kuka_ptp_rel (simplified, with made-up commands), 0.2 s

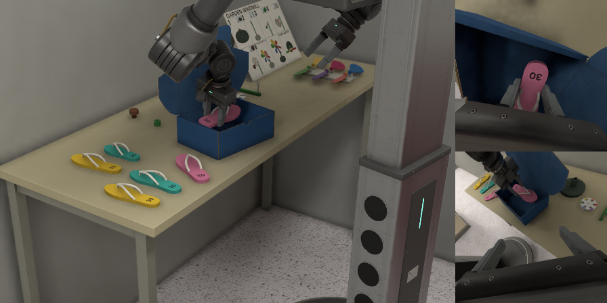R joints -14 36 -2 129 -67 -28 44, 329 -212 220, 37 59 -72, 85 -53 0, 110. L joints 33 18 -67 85 -48 -55 -152, 460 66 74, 28 -17 -94, 96 10 27, 43. Torso joints 945. Base. Camera -846 1301 802, 65 -64 -42, -70 -71 1

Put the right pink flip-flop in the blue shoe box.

R: PTP_REL {A1 -0.05, A2 -0.03, A3 0.00, A4 0.04, A5 0.03, A6 -0.05, A7 -0.04}
L: PTP_REL {A1 1.64, A2 -0.40, A3 -6.63, A4 -4.58, A5 6.79, A6 4.31, A7 -1.19}
L: GRIP(33.4)
